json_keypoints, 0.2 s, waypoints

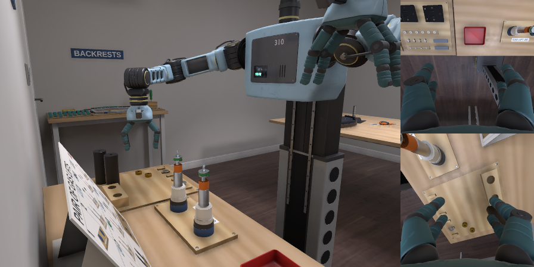R 483 -218 190, 0 3 -100, 94 -33 -1, 76, tips 19 -46 131, 19 46 131, -19 46 131, -19 -46 131. L 321 371 412, 0 0 -100, 0 -100 0, 112, tips 19 66 131, 19 -66 131, -19 -66 131, -19 66 131. Base. Camera 758 632 416, -50 -84 -21, -86 51 0
{"right": {"points": [482.8, -222.2, 310.2, 437.8, -202.2, 190.7, 528.3, -234.0, 189.8], "thumb": [19.0, -46.1, 131.2], "index": [18.6, 46.0, 131.4], "middle": [-18.6, 46.3, 131.4], "ring": [-18.6, -46.2, 131.4]}, "left": {"points": [321.0, 371.2, 532.1, 320.7, 305.2, 412.2, 320.8, 436.9, 412.0], "thumb": [18.6, 66.1, 131.1], "index": [18.6, -66.1, 131.0], "middle": [-18.6, -66.1, 131.0], "ring": [-18.6, 66.1, 131.0]}, "base": [0.0, 0.0, 0.000]}

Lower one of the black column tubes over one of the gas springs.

{"right": {"points": [517.1, -283.3, 301.8, 472.0, -265.2, 182.0, 562.8, -297.1, 181.6], "thumb": [18.9, -46.4, 131.2], "index": [18.6, 46.4, 131.4], "middle": [-18.6, 46.5, 131.7], "ring": [-18.6, -46.5, 131.4]}, "left": {"points": [320.9, 371.4, 532.1, 320.6, 305.4, 412.2, 320.7, 437.1, 412.0]}, "base": [-0.1, -0.2, 0.000]}
